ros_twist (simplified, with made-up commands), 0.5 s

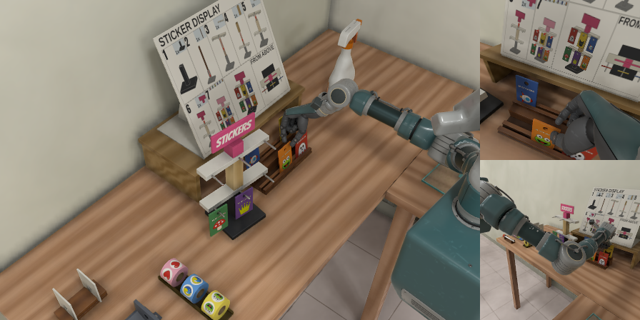R 654 -238 106, -6 42 -91, 100 10 -2, 4, tips 15 33 124, 16 61 126, 7 43 74, -10 40 66, -22 40 59. Base. Camera -74 661 1209, 50 -48 -72, -70 -72 -1

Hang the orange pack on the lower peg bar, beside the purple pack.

twist: {linear: {x: -0.003, y: 0.001, z: -0.012}, angular: {x: 0.00, y: -0.02, z: 0.00}}
gripper: {position: 0.000}
thumb: {thumb_x: 0.000, thumb_y: 0.010, thumb_z: 0.000}
index: {index_x: 0.001, index_y: -0.011, index_z: 0.000}
middle: {middle_x: 0.000, middle_y: 0.000, middle_z: 0.000}
ring: {ring_x: 0.000, ring_y: 0.000, ring_z: 0.000}
little: {little_x: 0.000, little_y: 0.000, little_z: 0.000}
cmd_vel: {linear: {x: 0.000, y: 0.000}, angular: {z: 0.000}}
